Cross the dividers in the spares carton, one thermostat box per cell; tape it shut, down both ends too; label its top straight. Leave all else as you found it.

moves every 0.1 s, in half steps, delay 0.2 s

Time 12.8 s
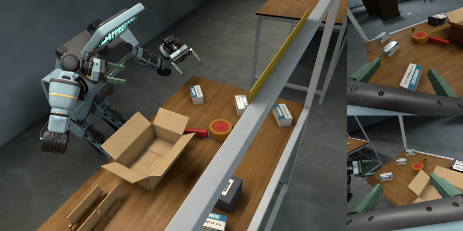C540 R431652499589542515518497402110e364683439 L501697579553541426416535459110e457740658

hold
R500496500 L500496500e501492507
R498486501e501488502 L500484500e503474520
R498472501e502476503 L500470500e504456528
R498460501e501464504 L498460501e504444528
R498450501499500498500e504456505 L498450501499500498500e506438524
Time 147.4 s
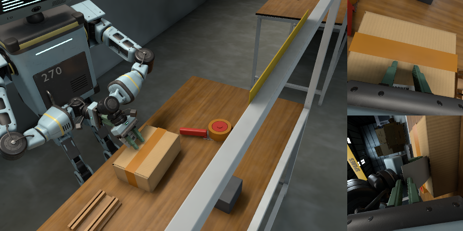C540 R417694469587516453486599508013e324680433 L440714457547584474452500412036e446660541

L499472498
hold
hold
R494474502500500503540 L497474500500500500540
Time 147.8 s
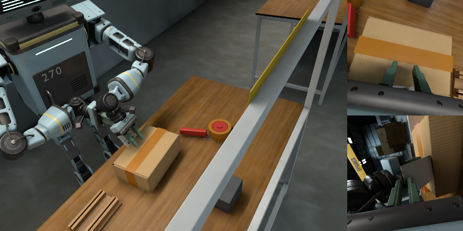C540 R418693469587515453487599507015e325680433 L440711457548584474452500412036e446658541

R489442506500500503540 L497448500500500500540
R489432506501500502540e514476489 L500424500501500502540
R492442506500500500538e515478491 L500416503501500502540
R497464502 L501410502500498500540
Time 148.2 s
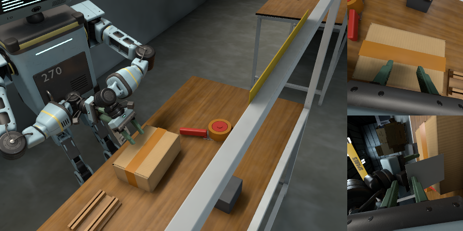C540 R416683470587516453486599508047e326677431 L439700457548584474452500412070e448653540

L500416500
L500432500
L497452500
L500476500
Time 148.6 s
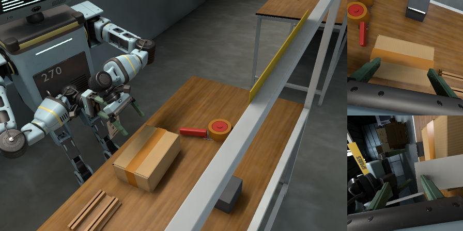C540 R415678470587516453486599507070e328675431 L439682457548584474452500412110e450645539

hold
hold
hold
L500500500
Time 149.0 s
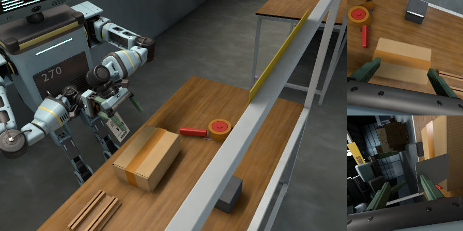C540 R416679470587516453486599507070e327675431 L439679457548584474452500412110e450643538

hold
R498500501
L500500500
hold
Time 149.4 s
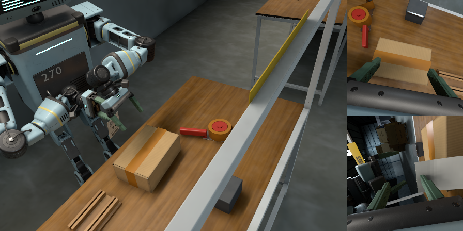C540 R415679470587516453486599507070e327675431 L439679457548584474453500412110e450643538

hold
hold
hold
hold
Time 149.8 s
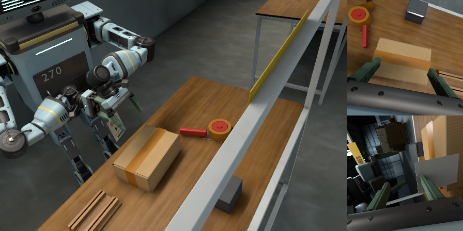C540 R415679470587516453486599507070e327675431 L439679457548584474453500412110e450643538

hold
hold
hold
hold
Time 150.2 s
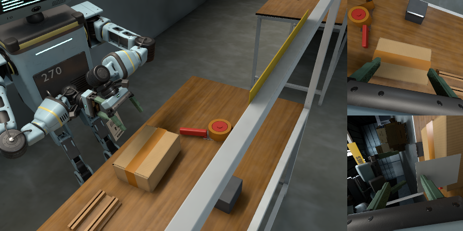C540 R415679470587516453486599507070e327675431 L439679457548584474453500412110e450643538

hold
hold
hold
hold
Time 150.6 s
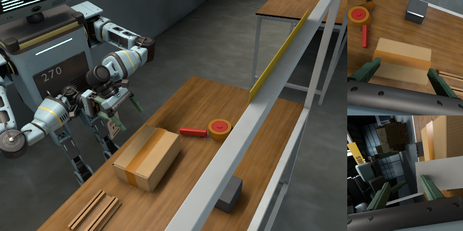C540 R415679470587516453486599507070e327675431 L439679457548584474453500412110e450643538

hold
hold
hold
hold
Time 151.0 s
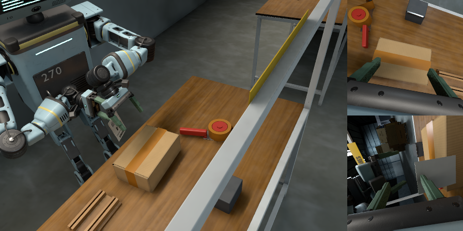C540 R415679470587516453486599507070e327675431 L439679457548584474453500412110e450643538

hold
hold
hold
hold
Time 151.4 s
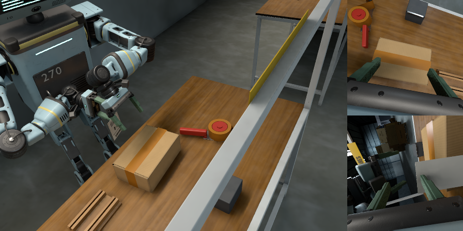C540 R415679470587516453486599507070e327675431 L439679457548584474453500412110e450643538

hold
hold
hold
hold
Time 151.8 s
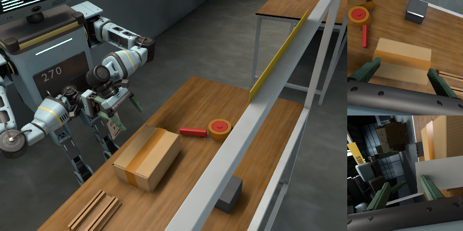C540 R415679470587516453486599507070e327675431 L439679457548584474453500412110e450643538

hold
hold
hold
hold
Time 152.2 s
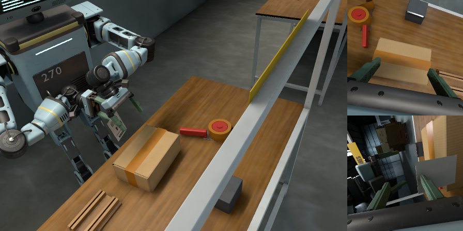C540 R415679470587516453486599507070e327675431 L439679457548584474453500412110e450643538

hold
hold
hold
hold
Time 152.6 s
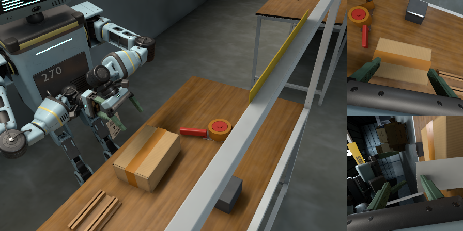C540 R415679470587516453486599507070e327675431 L439679457548584474453500412110e450643538

hold
hold
hold
hold
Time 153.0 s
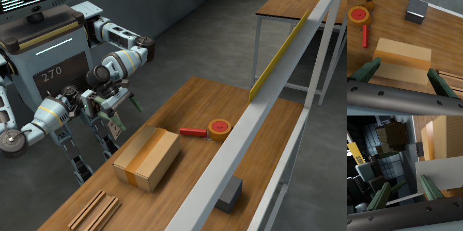C540 R415679470587516453486599507070e327675431 L439679457548584474453500412110e450643538

hold
hold
hold
hold
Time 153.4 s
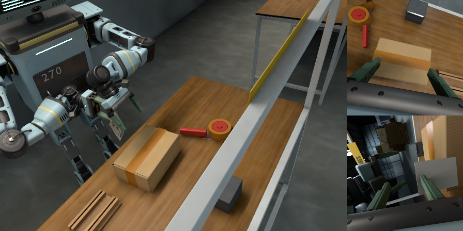C540 R415679470587516453486599507070e327675431 L439679457548584474453500412110e450643538

hold
hold
hold
hold
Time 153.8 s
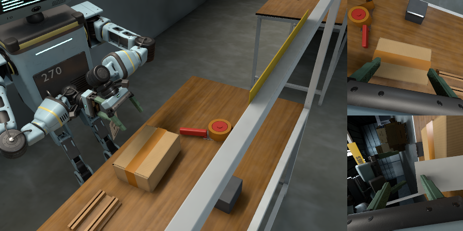C540 R415679470587516453486599507070e327675431 L439679457548584474453500412110e450643538

hold
hold
hold
hold
